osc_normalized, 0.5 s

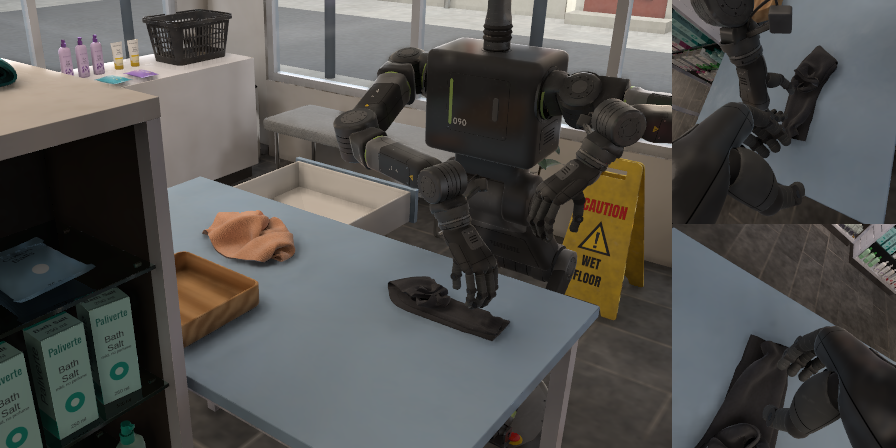R 445 206 866, -5 -17 -98, 17 97 -17, 44, tips 15 18 124, 21 76 125, 4 76 125, -12 77 122, -28 79 109. L 330 318 990, -10 10 -99, -70 70 14, 44, tips 15 -17 124, 21 -76 125, 4 -76 125, -13 -76 122, -27 -79 109. Base. Camera 1556 760 1557, -71 -57 -41, -62 78 0

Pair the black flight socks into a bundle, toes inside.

[-0.022, 0.284, 0.010, 0.176, -0.028, 0.259, 0.08, 0.000, 0.000, 0.000, 0.000, 0.000, 0.000, 0.000, 0.000, 0.000, 0.000, 0.000, 0.000, 0.000, 0.000, 0.000, 0.000, 0.000, 0.000, 0.000, 0.000, 0.000, 0.07, 0.000, 0.000, 0.000, 0.000, 0.000, 0.000, 0.000, 0.000, 0.000, 0.000, 0.000, 0.000, 0.000, 0.000, 0.000, 0.000, 0.000, 0.000]
